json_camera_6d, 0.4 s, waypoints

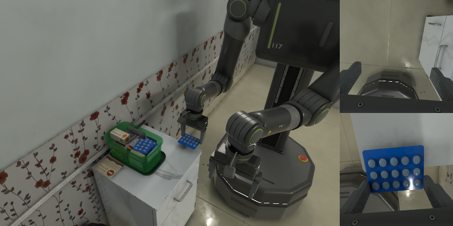R 99 106 1012, 0 80 60, -83 -33 45, 82. L 177 203 665, 1 80 60, -83 -33 45, 110. Camera 727, -1 -80 -60
{"right": {"position": [0.099, 0.106, 1.012], "rotation": [-0.560, 0.495, -0.664, -0.828, -0.331, 0.452], "gripper": 0.082}, "left": {"position": [0.177, 0.203, 0.665], "rotation": [-0.557, 0.499, -0.664, -0.830, -0.326, 0.452], "gripper": 0.110}}

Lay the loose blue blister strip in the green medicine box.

{"right": {"position": [0.063, 0.046, 0.948], "rotation": [-0.543, 0.337, -0.769, -0.831, -0.350, 0.433], "gripper": 0.081}, "left": {"position": [0.177, 0.203, 0.666], "rotation": [-0.557, 0.498, -0.665, -0.830, -0.327, 0.451], "gripper": 0.110}}
